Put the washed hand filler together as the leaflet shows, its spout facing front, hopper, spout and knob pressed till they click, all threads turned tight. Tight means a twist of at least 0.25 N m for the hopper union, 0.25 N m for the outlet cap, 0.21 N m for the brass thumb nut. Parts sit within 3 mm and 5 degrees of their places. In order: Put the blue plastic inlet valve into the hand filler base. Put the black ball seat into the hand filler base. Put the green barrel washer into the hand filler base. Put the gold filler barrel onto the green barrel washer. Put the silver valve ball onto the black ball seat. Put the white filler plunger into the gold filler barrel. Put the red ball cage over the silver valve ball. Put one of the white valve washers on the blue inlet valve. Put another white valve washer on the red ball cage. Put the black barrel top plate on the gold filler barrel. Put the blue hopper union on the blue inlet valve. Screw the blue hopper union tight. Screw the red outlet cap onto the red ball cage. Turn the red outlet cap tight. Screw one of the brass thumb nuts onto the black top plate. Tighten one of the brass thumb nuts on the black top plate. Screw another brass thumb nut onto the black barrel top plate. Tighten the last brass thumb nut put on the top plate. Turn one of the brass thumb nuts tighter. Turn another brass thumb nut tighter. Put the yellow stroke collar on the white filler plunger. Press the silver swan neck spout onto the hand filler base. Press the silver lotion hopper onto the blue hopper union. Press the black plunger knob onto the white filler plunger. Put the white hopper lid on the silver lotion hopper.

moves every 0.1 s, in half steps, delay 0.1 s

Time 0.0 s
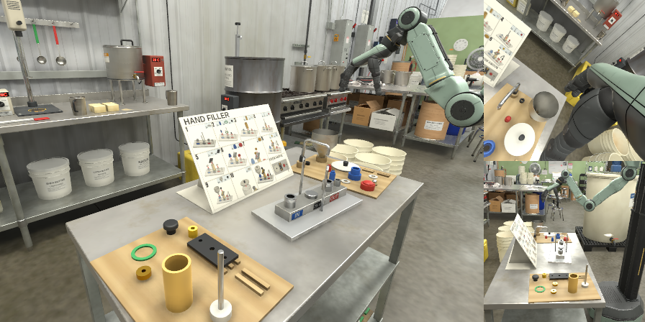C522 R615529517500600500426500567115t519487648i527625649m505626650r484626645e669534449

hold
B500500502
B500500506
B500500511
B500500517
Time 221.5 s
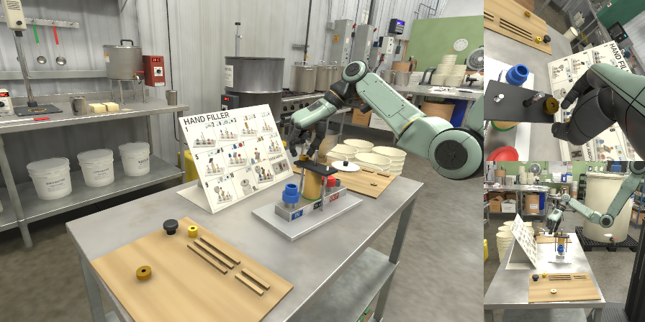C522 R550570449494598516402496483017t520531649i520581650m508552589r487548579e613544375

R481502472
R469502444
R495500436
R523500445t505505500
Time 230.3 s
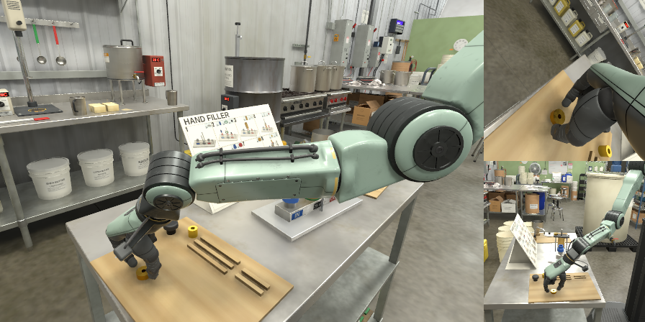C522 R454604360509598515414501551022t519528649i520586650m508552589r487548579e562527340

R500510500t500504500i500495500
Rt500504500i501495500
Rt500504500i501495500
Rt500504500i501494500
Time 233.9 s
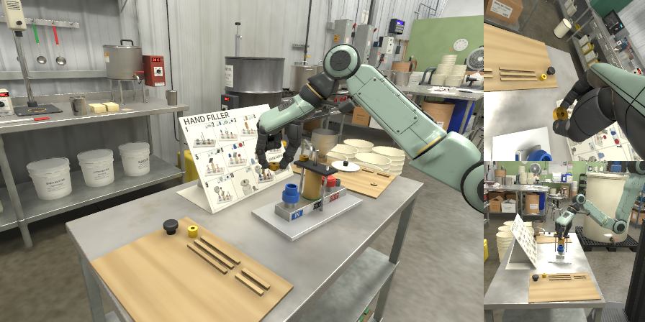C522 R526562407499599517400499498011t519536649i521578650m508554576r487552567e611549353

R579464555501490497500
R584464552499490498500
R587466548499492498500t502510497i501489497m500500499
R588468543501492497500
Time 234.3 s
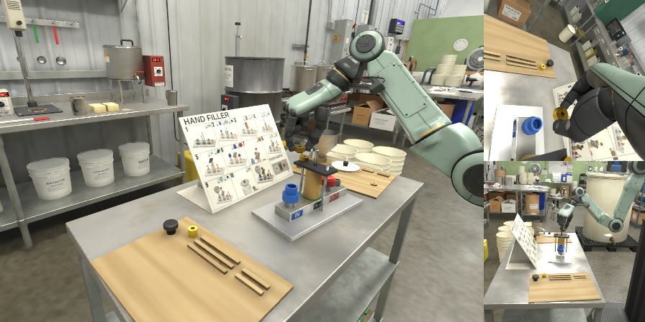C522 R544554419497599517401499490011t519536649i521578650m508554576r487552567e613548359

R589484536501490497500
R586506528499492498500
R560536518499496498500
R528560509
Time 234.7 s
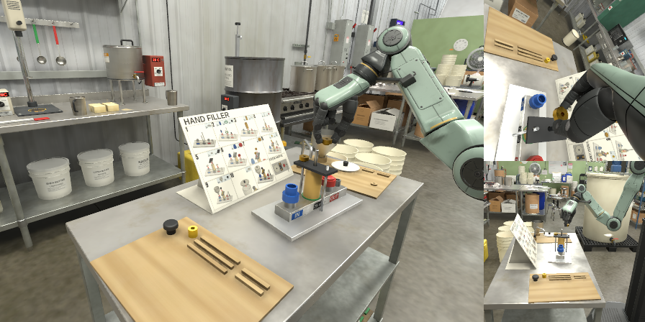C522 R562553426496598517401499484011t520536649i520578650m508554575r487552567e617548363

R508560502501498497500
R500546500
R500524500
Rt502509498i501491498
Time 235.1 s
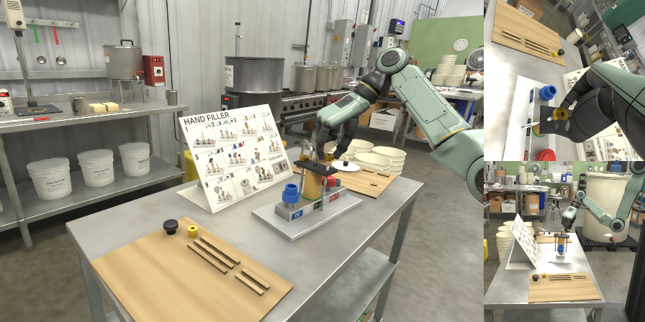C522 R564564426497599517402500483011t520536649i520578650m508554575r487552567e621549358

Rt502508498i501492498
R500500500t501505499i500496499m500500501r500500501
Rm500500503r500499502
R498504501m500499504r500499503
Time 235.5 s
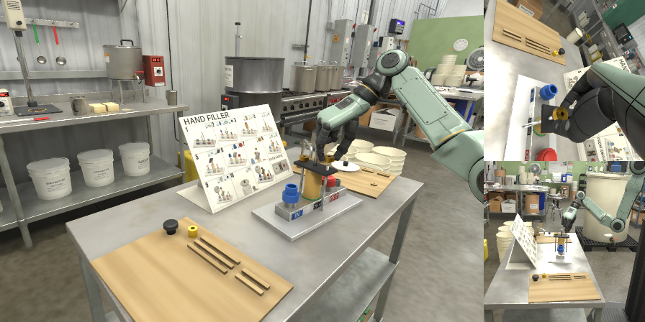C522 R564564426497599517402500483012t520535649i520578650m508554576r487552568e621549357

R500506500500502500500t500505499
R500508500
R500508500
R500508500i501494499m500500502r500499501
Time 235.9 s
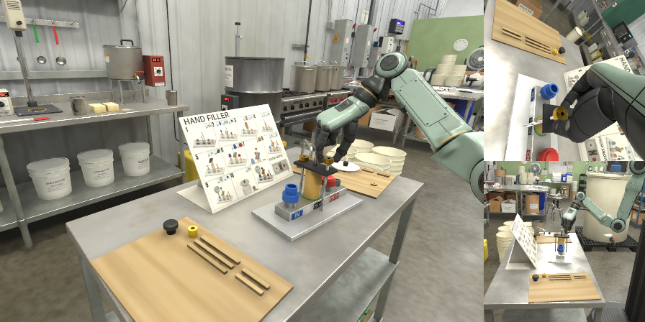C522 R564566426497599517401500483011t520535649i520579650m508553579r487551570e621549356

R500510500
R500510500
R500508500
R500508500
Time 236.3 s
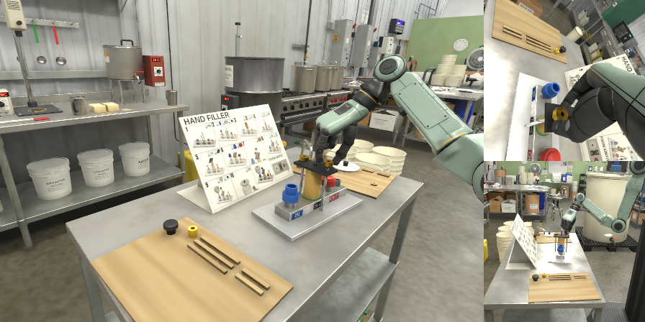C522 R564568427497599517401500483011t520535649i521578650m508553581r487550571e621550355

R500510500
hold
hold
Rt500505499i500496499
R500502500500498500500t500502500i500498500
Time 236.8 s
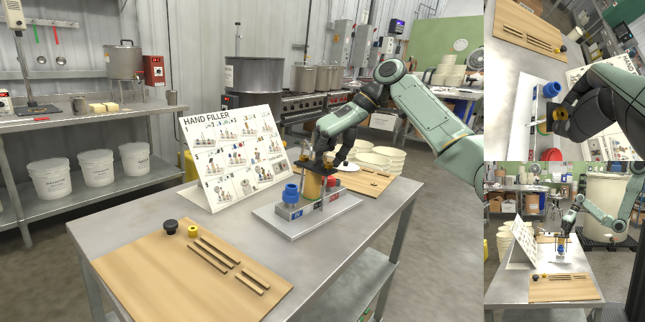C522 R564569427497598517401500483011t520535649i521578650m508553581r487550571e622550355

Rt500499500i500501500
R500502500501500502500
R499502498509500504500t500499500i500501500
R499502494517500506500t500499500i500501500
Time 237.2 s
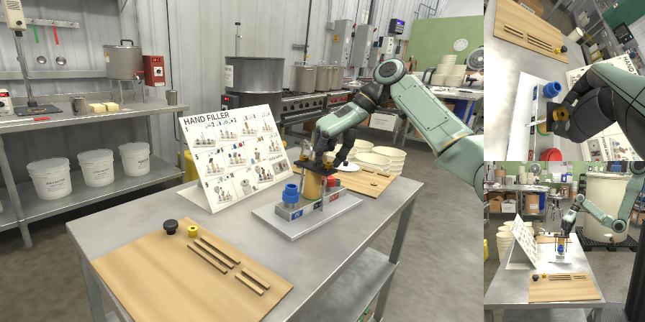C522 R564570427496598517401499483013t520534649i521579651m508553581r487550571e622550354

R499504491521498508500t500497500i500503500
R500504488521498508500
R501504469514500504500t500498500
R503502459t500499500m500500502r500499502
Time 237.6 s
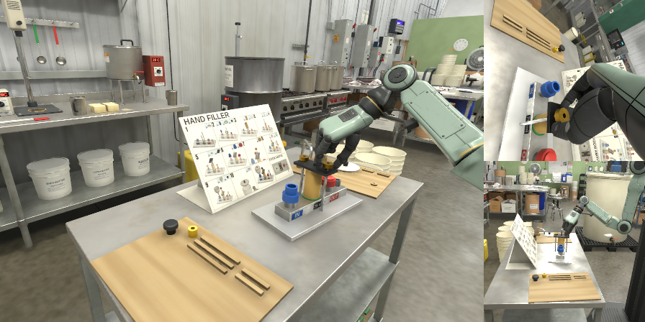C522 R564570425491595531402496482017t520531649i521582651m508553581r487550571e625551345

R518500494t500501500m500499504r500499504
R527500542i499499500m500498504r500499506
R504500562m500499504r500499505
R475500556
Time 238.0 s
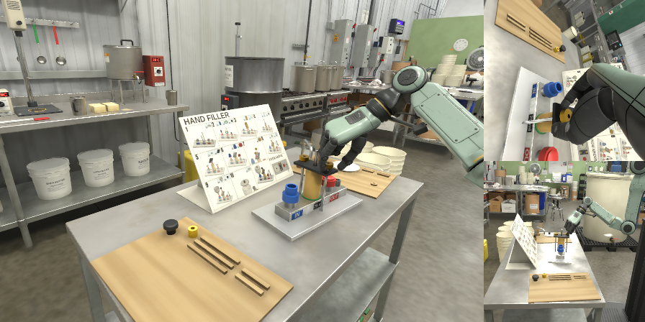C522 R567570424490594533402496482018t520531649i520585651m508551585r487549575e626551342

R463502508i501493499m500501502
R467500457i501498499m500501502r500500501
R495498433
R524496442t504506499m500501502
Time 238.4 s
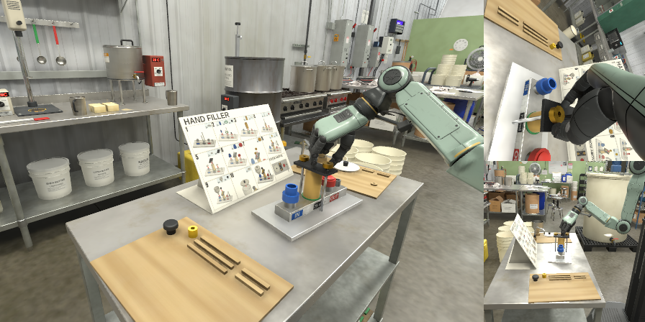C522 R561571428491594533402497482021t516526650i521581650m508552587r487548579e625551346

R536498490t505510498i499500500
R531502544t501504499
R504502565t500501500r500500501
R476502558t500499501
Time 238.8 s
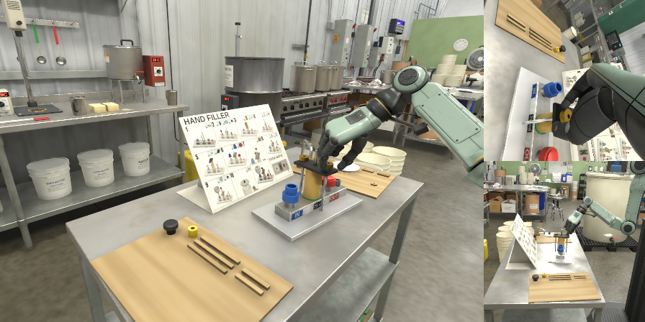C522 R567570424490594533402496481017t520533648i520584650m508552589r487548579e626551342

R465500507i501494499
R468498454t500499500i500498500
R495498433
R522498443t503505499i500501500
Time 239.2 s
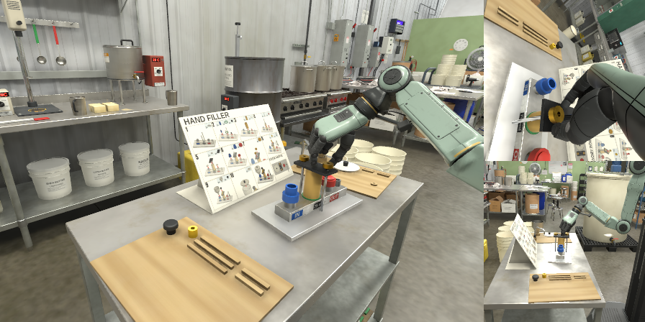C522 R561571427491594533402497482021t517527650i520581650m508553589r487548580e625551346

R535498493t505510499
R534502545t501504499
R506502564t500501500
R475502556t499499500i499497500
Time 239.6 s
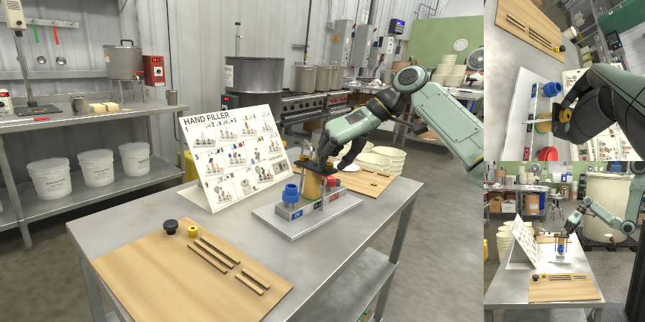C522 R567570424490594533402496481017t520532649i521584650m508553589r487548580e626551342

R462500506i500493499
R466498455i500498500
R495498433
R524498442t504504500
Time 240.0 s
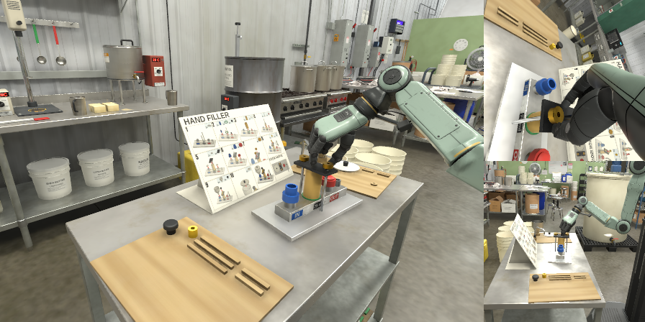C522 R561570427491594533402497482021t515527649i520581650m508553589r487548580e625551346

R536498490t507510499
R533502543t503504500
R504502565t500501500
R475502556
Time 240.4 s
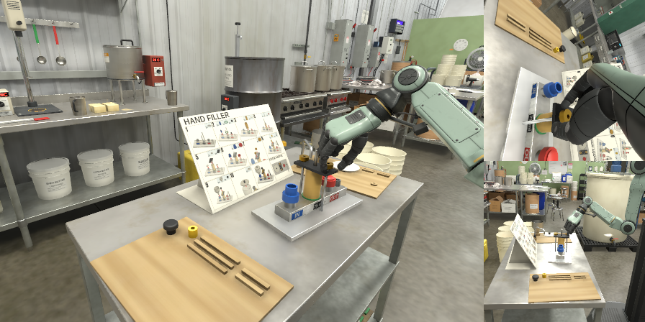C522 R567570424490594533402496481017t520532649i520584651m508553589r487548580e626551342

R465502507t499499500i500494499
R467498457
R495496433i500499500
R524498442t503505499
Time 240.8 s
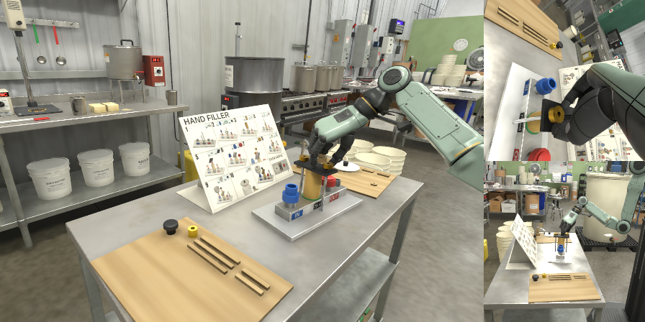C522 R561571427491594533402497482021t516527649i520581650m508553589r487548580e625551346

R537500492t505510499
R534500545t502504500
R504502565t500501500
R477502563500502500500t500499500i500497499
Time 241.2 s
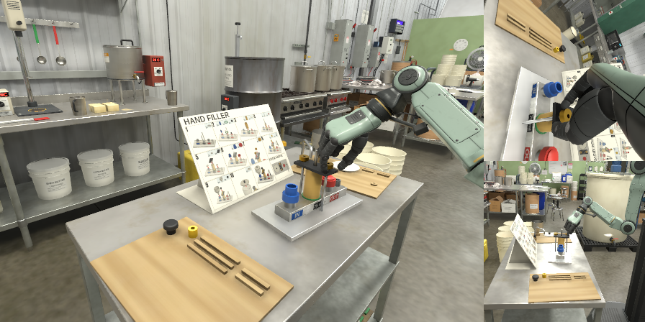C522 R567570424490594533402496481017t520532649i520584651m508553589r487548580e626551342

R479500536i500494499
R493498509t500499500
hold
hold
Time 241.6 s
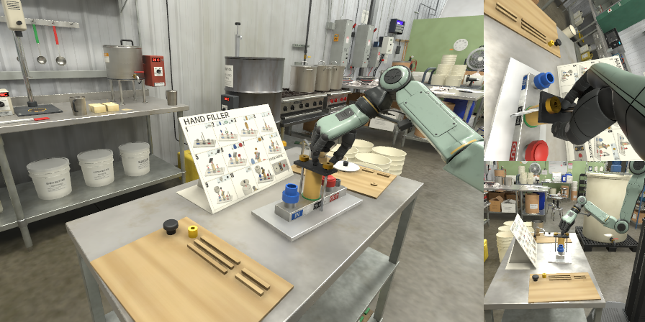C522 R563570433490594533402496482017t520531649i520581650m508553589r487548580e624550350

hold
Ri500501500
R489500486
R474500457
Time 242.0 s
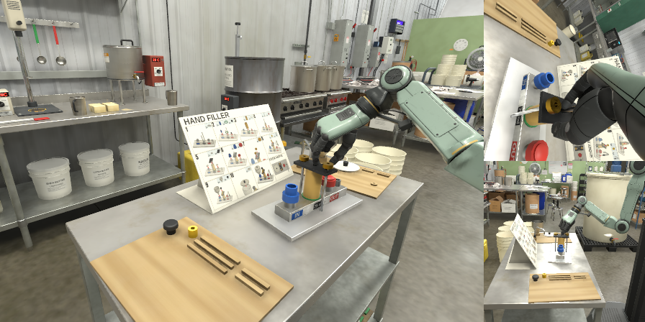C522 R563570433490594533402496482017t520531649i520581650m508553589r487548580e624550349

R481500441
R511498440
R532498467t506509499
R537500520t504510499
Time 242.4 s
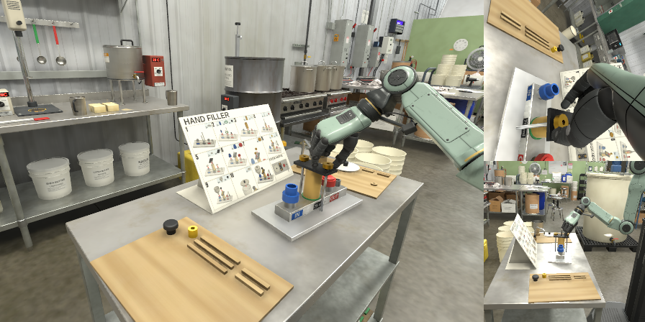C522 R562570422491594533402497482024t517524649i520582650m508553589r487548580e627551341

R519500556499500498500t501502500
R488502565
R469502537t499498500i500494499
R462500478t499499500
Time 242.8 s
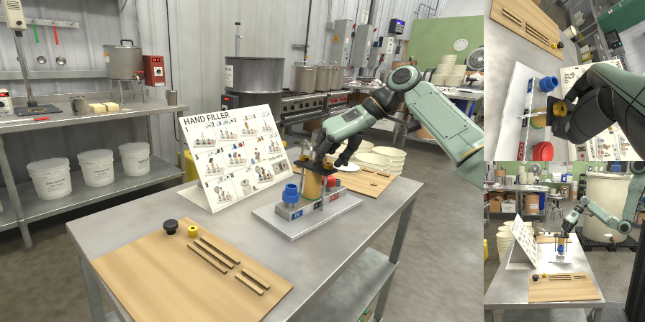C522 R565570430491594533402497482017t520532649i520584650m508553589r487548580e624551347

R480498440i500499500
R513496432
R532498464t506508499
R538500521t505509499
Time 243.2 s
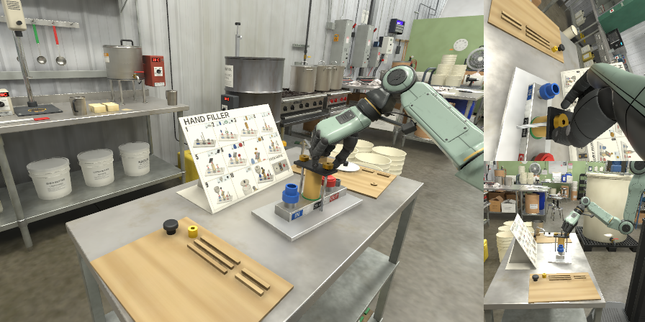C522 R562570422491594533402497482023t516525649i520581650m508553589r487548580e626551341

R520502558t501502500
R487502564
R469502534t499499500i500494499
R462498476
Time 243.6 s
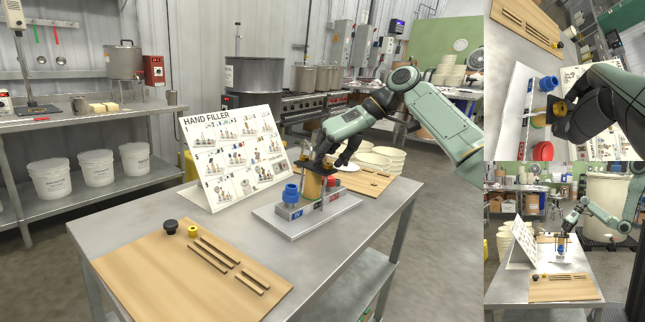C522 R565570430491594533402497482017t520532649i520584650m508553589r487548580e624551347

R480498440
R511498433
R532498464t506508499
R538498521t505508499
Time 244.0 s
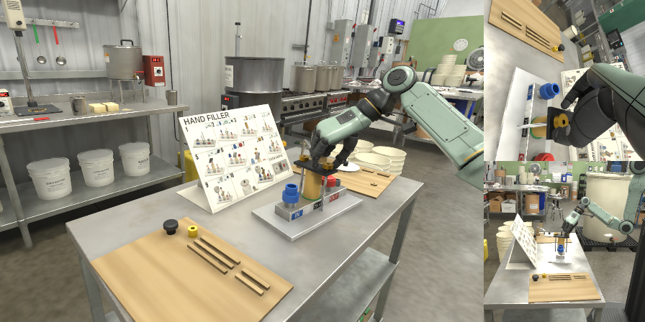C522 R561571424492594533402497482025t515523649i520581650m508553589r487548580e626551341

R520502558t501502500
R487502564
R468502535t499499500
R462500478
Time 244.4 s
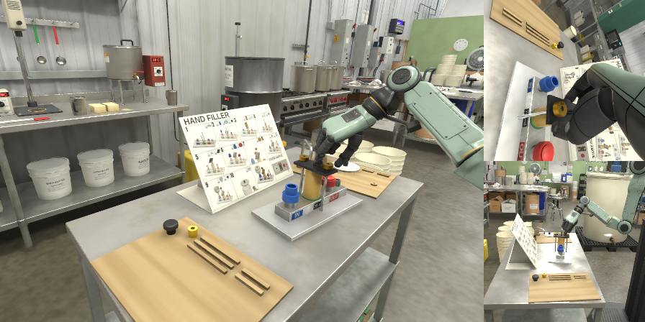C522 R565570430491594533402497482017t520532649i520583650m508553589r487548580e624551347

R480498440
R513496432
R532498464t506508499
R537500520t505509499
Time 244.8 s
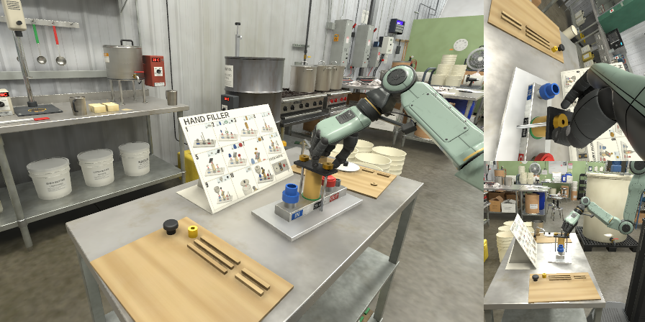C522 R562570422491594533402497482023t517525649i520581650m508553589r487548580e626551341

R520502558t501502500
R488502565
R469502534t499499500
R462500476t499499500
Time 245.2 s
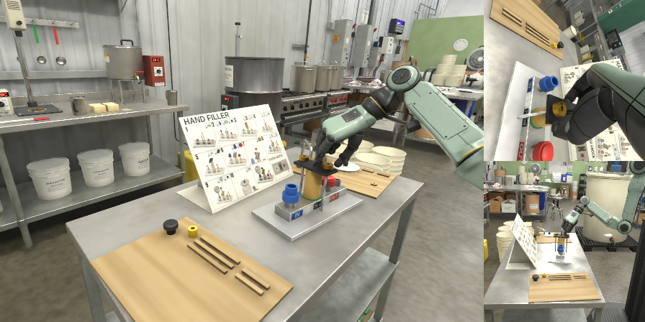C522 R565570430491594533402497482017t521532648i520583650m508553589r487548580e624551348

R480498440
R511496433
R532498464t506508499
R538500521t504509499
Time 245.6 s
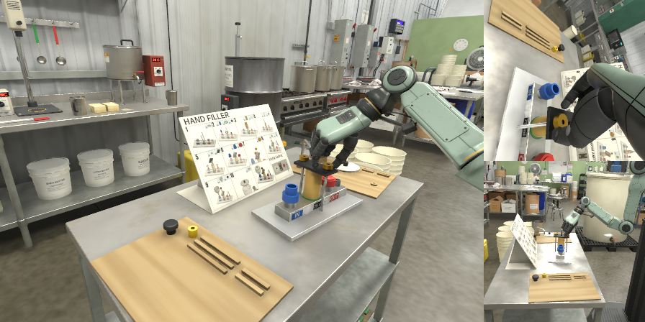C522 R562570422491594533402497482023t517525649i520581650m508553589r487548580e626551341

R520502558t501502500
R487502564
R468502535t499499500
R462500478t499499500
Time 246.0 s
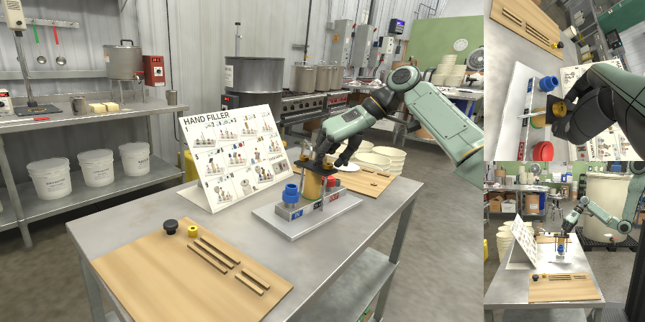C522 R565570430491594533402497482017t520532648i520583650m508553589r487548580e624551347

R480498440
R513496432
R532498464t506508500
R537500520t505509499
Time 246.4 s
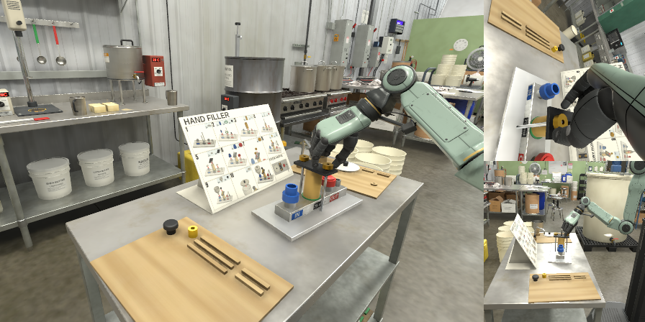C522 R562570422491594533402497482023t516525649i520581650m508553589r487548580e626551341

R519502556t501502500
R487502564
R477502551
R487500522t499499500
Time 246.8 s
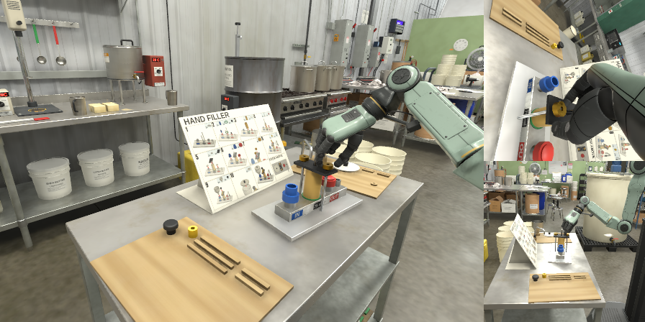C522 R565570430491594533402497482017t520532649i520583650m508553589r487548580e624551347

R498498501
hold
hold
R484500472
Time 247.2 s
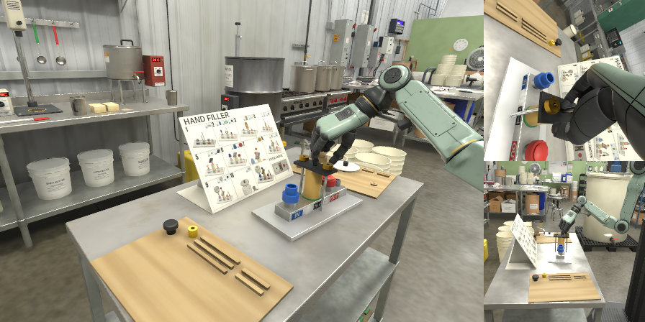C522 R563570433491594533402497482017t519531649i520581650m508553589r487548580e623550350

R474500444
R497498432501500502500
R525498444t504504500
R536498490t507510499
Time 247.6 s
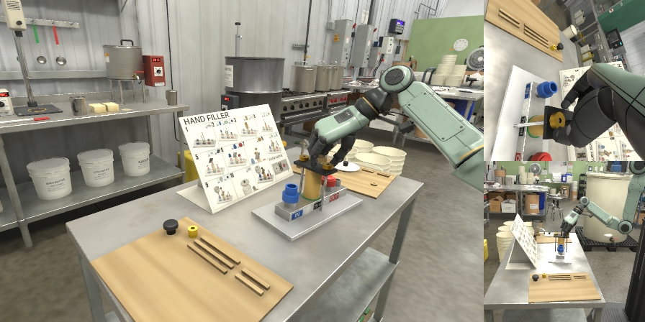C522 R561570424491594533402497482025t514523649i520581650m508553589r487548580e626551343

R534500542t503505499
R505502567t501501500
R475504559t499499500
R463502508i500494499
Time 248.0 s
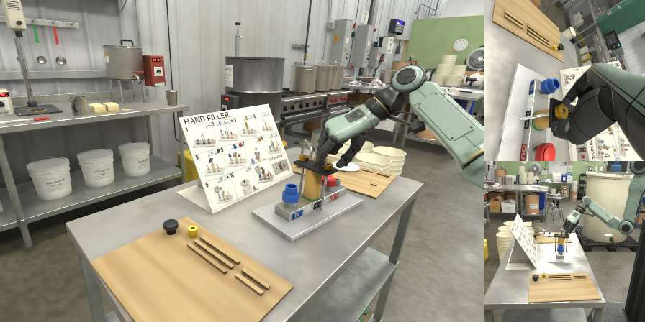C522 R566570428490594533402496482018t520532648i520586651m508553589r487548580e625551345

R468498454
R497496432i499500500
R524498442i500501500
R535500493t506509499
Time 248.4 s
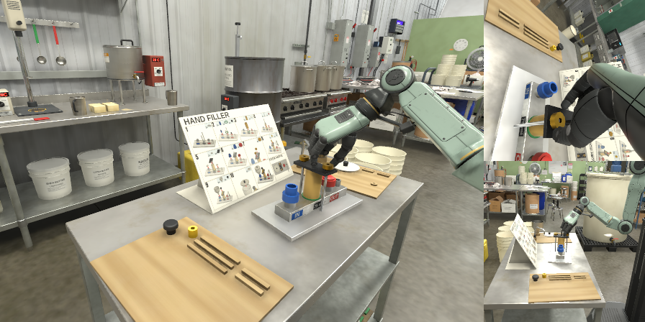C522 R561570426491594533402497482024t514524649i520581650m508553589r487548580e626551343

R534502545
R504502565t501501500
R475502556i500496500
R465500507t499499500i500493499
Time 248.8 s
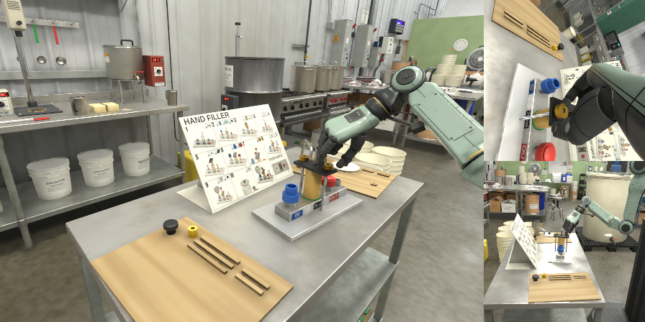C522 R566570428490594533402496482019t520532648i520587650m508553589r487548580e625551345

R466498455i500498500
R495498433
R525498444t503504500
R537498492t506510499
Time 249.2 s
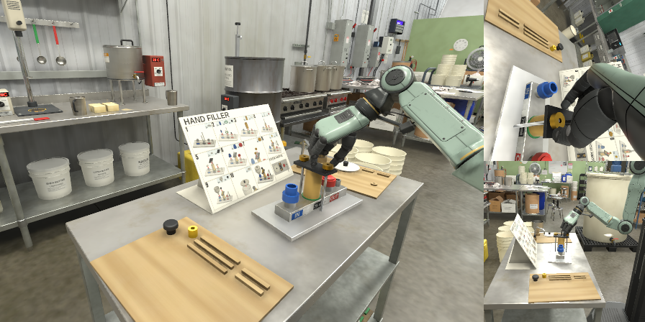C522 R561570424491594533402497482025t515523649i520581650m508553589r487548580e626551343

R533500543t502504500
R504502565
R475502556t500499500
R463502508i500494499
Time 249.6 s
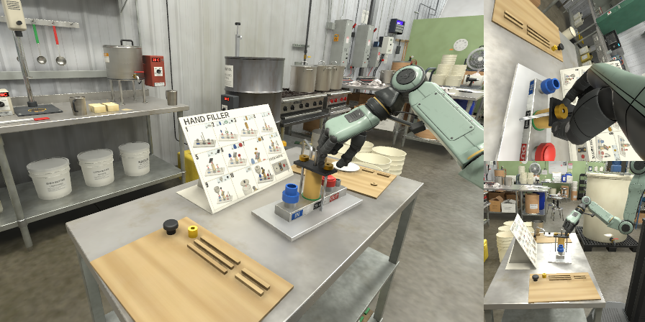C522 R566570428490594533402496482019t520532649i520586651m508553589r487548580e625551345

R466498455
R495498433
R525498444t503504500i500501500
R537498492t505510499i500501500
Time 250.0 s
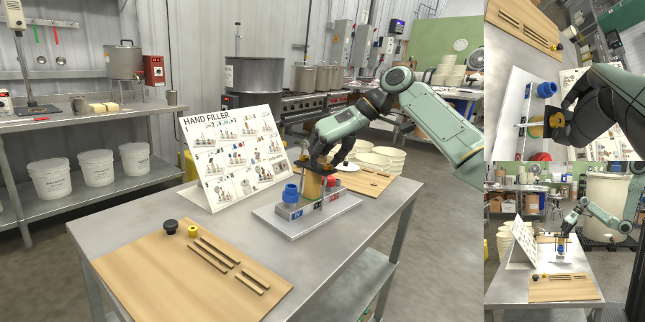C522 R561570424491594533402497482025t515523649i520581650m508553589r487548580e626551343

R533500543
R504502565t500501500
R475502556i500496500
R465502507i500493499
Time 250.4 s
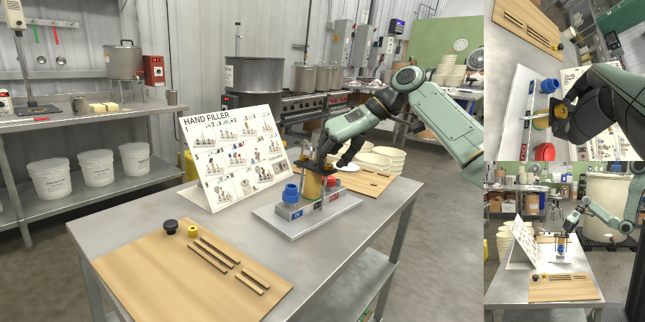C522 R566570428490594533402496482019t520532648i520587650m508553589r487548580e625551345

R466498455i500498500
R495498433
R525498444
R537498492t506510499
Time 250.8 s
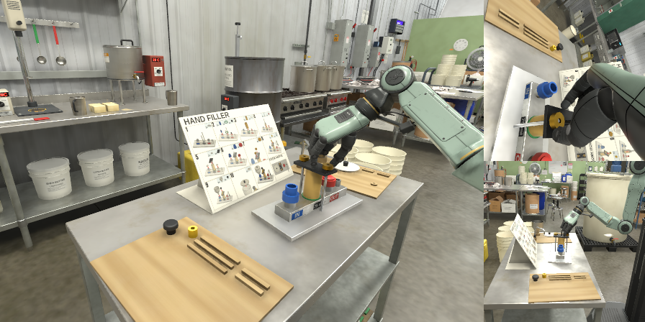C522 R561570424491594533402497482025t514523649i520581650m508553589r487548580e626551343

R533500543t502504499
R504502565t501500500
R475502556t500499500
R465502507i500494499
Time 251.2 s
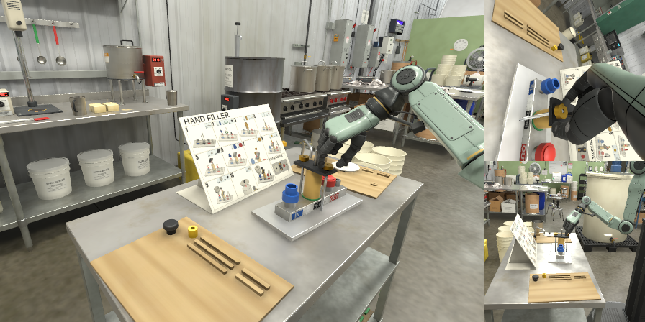C522 R566570428490594533402496482018t520532648i520586651m508553589r487548580e625551345

R466498455
R495498433i499500500
R525498444
R537498492t505510499
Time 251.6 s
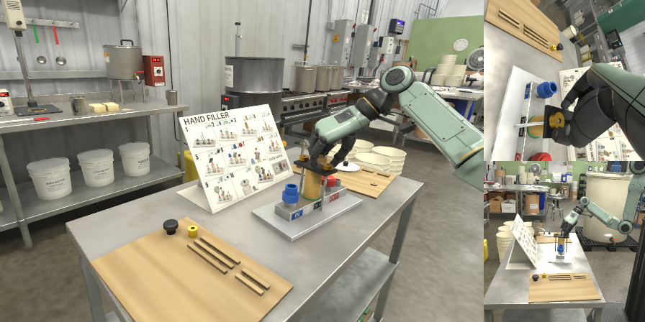C522 R561570424491594533402497482025t515523649i520581650m508553589r487548580e626551343

R533500543t501504500
R504502565t500501500
R478502562t500499500
R479502536i501493499
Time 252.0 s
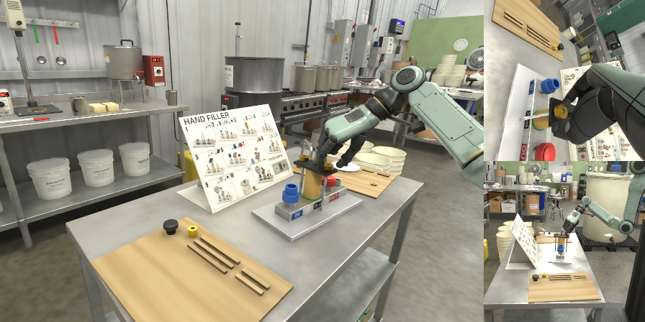C522 R566570428490594533402496482019t520532649i519587651m508553589r487548580e625551345

R492498510i501498499
Ri500499500
hold
hold
